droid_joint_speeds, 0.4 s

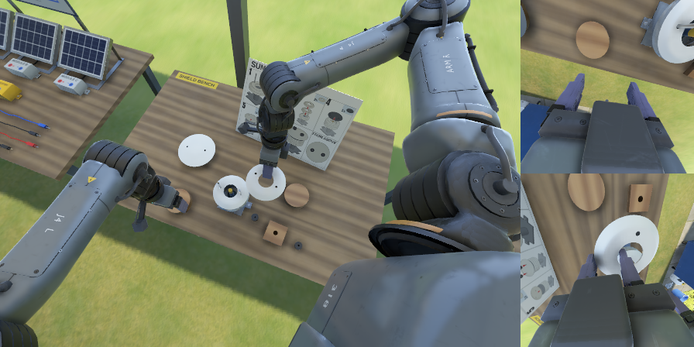R joints 93 71 -111 127 -69 1 -57, 332 -294 202, -7 19 -98, -35 92 21, 43. L joints 92 -3 -113 68 -69 10 93, 514 -34 182, 0 0 -100, -94 -34 0, 80. Torso joints 521. Camera 193 -47 829, 22 -32 -92, -82 -57 0

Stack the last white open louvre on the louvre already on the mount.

[0.13, -0.68, 0.06, -0.50, -0.06, 0.32, -0.20, 0.60, 0.00, 0.00, 0.00, 0.00, 0.00, 0.00, 0.00, 0.15, 0.002]
